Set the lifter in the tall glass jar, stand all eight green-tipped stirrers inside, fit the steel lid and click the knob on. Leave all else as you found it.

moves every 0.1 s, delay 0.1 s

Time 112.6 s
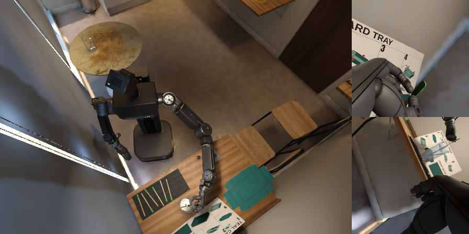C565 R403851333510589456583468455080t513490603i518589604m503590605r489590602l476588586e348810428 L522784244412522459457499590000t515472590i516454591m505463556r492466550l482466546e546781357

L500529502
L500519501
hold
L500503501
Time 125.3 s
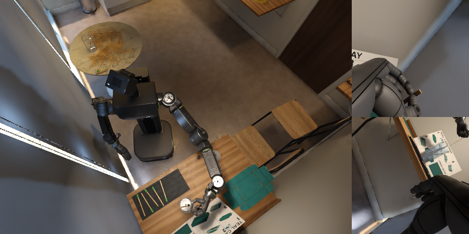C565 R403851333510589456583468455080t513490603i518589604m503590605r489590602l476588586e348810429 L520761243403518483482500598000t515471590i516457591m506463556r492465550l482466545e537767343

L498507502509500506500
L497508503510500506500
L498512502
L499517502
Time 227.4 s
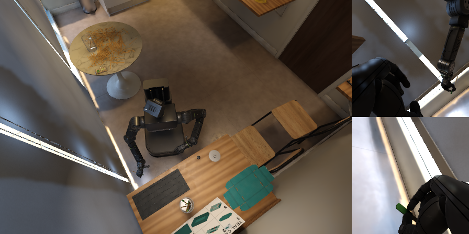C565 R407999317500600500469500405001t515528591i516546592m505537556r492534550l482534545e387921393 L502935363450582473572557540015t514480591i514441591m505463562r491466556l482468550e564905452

R500472500e500471500 L500472500e500472500
R500472500e500472500 L500472500e500472500
R500473501e501472500 L500472500e500472500
R500471501e500471500 L500471501e500471500
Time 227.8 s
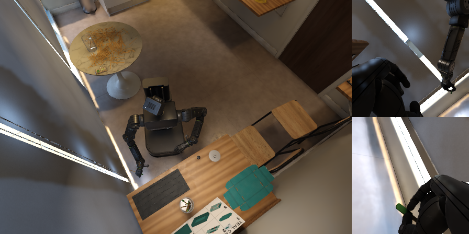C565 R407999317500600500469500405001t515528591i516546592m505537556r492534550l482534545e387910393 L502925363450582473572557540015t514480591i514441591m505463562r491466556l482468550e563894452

R500471501e500471500 L500471501e500471500
R500470500e499471500 L500470501e500471500
R500471500e500472500 L500471500e500472500
R500471500e500472500 L500471500e500472500
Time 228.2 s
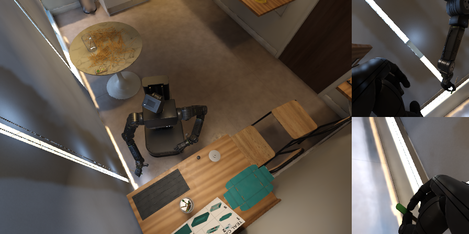C565 R407992317500600500469500405001t515528591i516546592m505537556r492534550l482534545e387903393 L502917363450582473572557540015t514480591i514441591m505463562r491466556l482468550e563887452

R500472500e501472500 L500472500e500472500
R500472500e501472500 L500472501e500472500
R500471500e500472500 L499472501e500472500
R500471500e500472500 L499472501e500472500
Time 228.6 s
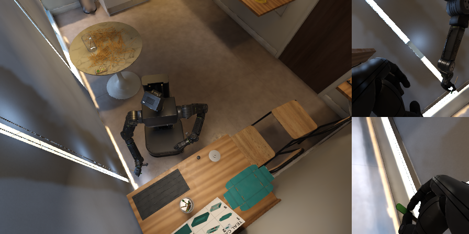C565 R407984317500600500469500405001t515528591i516546592m505537556r492534550l482534545e387894393 L502908363450582473572557540015t514480591i514441591m505463562r491466556l482468550e563878452

R500472500e500472500 L500472500e499472500
R500472500e500472500 L500472500e500472500
R500472500e500472500 L500472500e500472500
R500471500e500472500 L500471500e500472500
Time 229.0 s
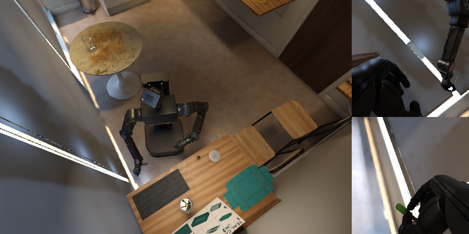C565 R407975317500600500469500405001t515528591i516546592m505537556r492534550l482534545e387885393 L502899363450582473572557540015t514480591i514441591m505463562r491466556l482468550e563869452

R500472501e500472500 L500472501e500472500
R500472501e500472500 L500472501e500472500
R500473501e501472500 L500473501e499472500
R500476500e503472498 L500476500e498473500
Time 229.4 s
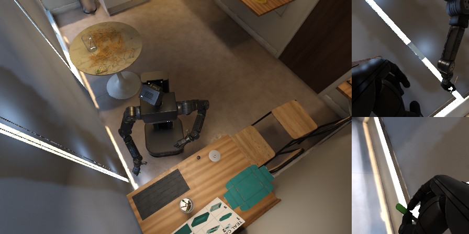C565 R407966317500600500469500405001t515528591i516546592m505537556r492534550l482534545e387876393 L502890363450582472572557540015t514480591i514441591m505463562r491466556l482468550e563860452

R500480500e505475497 L500480500e497476500
R500485500e504482498 L500485500e498482500
R500490500e502489499 L500490501e499489500
hold
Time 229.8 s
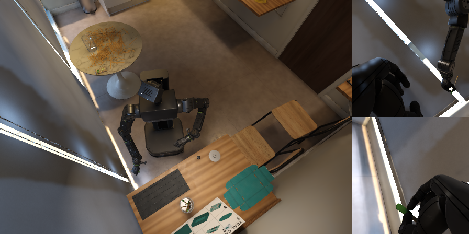C565 R407959317500600500469500405001t515528591i516546592m505537556r492534550l482534545e389868392 L502883363450582473572557540015t514480591i514441591m505463562r491466556l482468550e563852452

R500497500
hold
L500499500
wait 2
R500498501 L500498500
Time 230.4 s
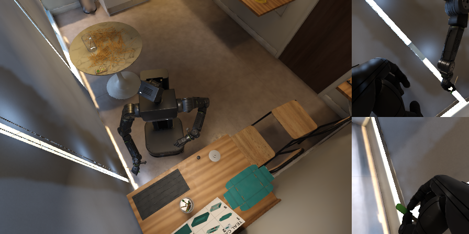C565 R407958317500600500469500405001t515528591i516546592m505537556r492534550l482534545e389867392 L502882363450582473572557540015t514480591i514441591m505463562r491466556l482468550e563851452

R500494501e500494500 L500494501e500494500
R500487500e500487500 L500487501e500487500
R500479500e500479500 L500479501e500479500
R500472500e498474501 L500472500e501474500
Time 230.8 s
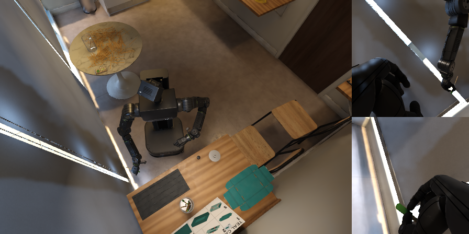C565 R407955317500600500469500405001t515528591i516546592m505537556r492534550l482534545e388864393 L502879363450582473572557540015t514480591i514441591m505463562r491466556l482468550e563848452

R500467500e496471502 L500467500e502471500
R499466501e496470502 L500466500e502470500
R500468500e498470501 L499468501e501470500
R500469500e499471501 L499470501e500471500
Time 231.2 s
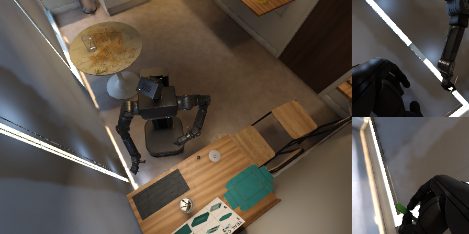C565 R407945317500600500469500405001t515528591i516546592m505537556r492534550l482534545e387855393 L502869363450582472572557540015t514480591i514441591m505463562r491466556l482468550e563839452

R500470500e500472500 L499471501e500471500
R500470500e500471501 L500470501e500471500
R500471501e500471500 L500470501e500471500
R500471501e500471500 L500471501e500471500
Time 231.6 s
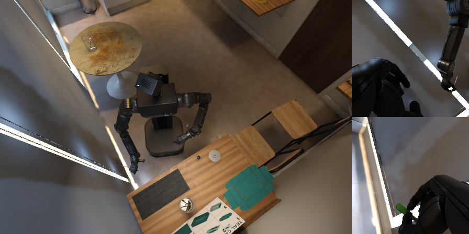C565 R407936317500600500469500405001t515528591i516546592m505537556r492534550l482534545e387848393 L502861363450582473572557540015t514480591i514441591m505463562r491466556l482468550e563832452

R500472501e500471500 L500472500e500472500
R500471500e500471500 L500471500e500472500
R500471500e500472500 L500471500e500472500
R500472500e501472500 L500472501e500472500
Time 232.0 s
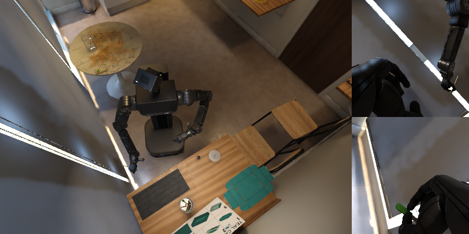C565 R407927317500600500469500405001t515528591i516546592m505537556r492534550l482534545e387839393 L502852363450582473572557540015t514480591i514441591m505463562r491466556l482468550e563823452

R500472500e501472500 L500472501e500472500
R500474501e502472499 L500474501e499472500
R500478500e504473497 L500478501e497474500
R500485500e504481498 L500485500e497481500
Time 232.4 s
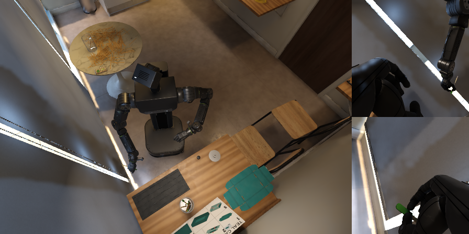C565 R407919317500600500469500405001t515528591i516546592m505537556r492534550l482534545e387830393 L502843363450582473572557540015t514480591i514441591m505463562r491466556l482468550e563814452

R500492500
L500497500
hold
hold
R501480501499500499500
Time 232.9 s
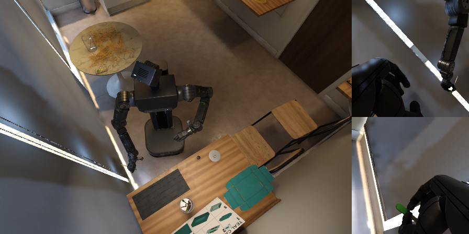C565 R407916317500600500469500405001t515528591i516546592m505537556r492534550l482534545e389826392 L502841363450582473572557540015t514480591i514441591m505463562r491466556l482468550e563810452

R502461500499500496500
R507443500497500490500
R513434499495500484500e459479517
R519429498493500479500e459477516
